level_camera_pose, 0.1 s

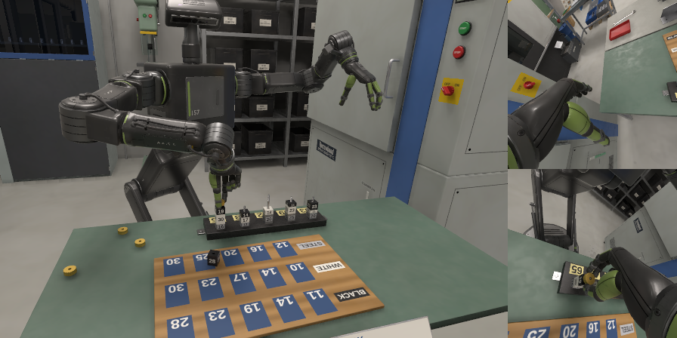R -80 374 768, 1 100 0, 6 0 100, 22, tips 15 28 125, 23 66 125, 6 65 126, -10 40 66, -21 39 60. L 354 144 1060, 0 100 0, -71 0 70, 96, tips 15 12 123, 21 -106 124, 4 -106 125, -13 -107 122, -28 -104 102. Base. Camera 480, 1 34 94, 100 -3 0
R480593442501600500506500600022t500500500i500500500m500500500r500500500l500500500 L588536515500600500429500570096t500500500i500500500m500500500r500500500l500500500 B500500500

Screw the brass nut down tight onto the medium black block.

R480593442500600500487500599019t501505498i500499500m500498498r500500499
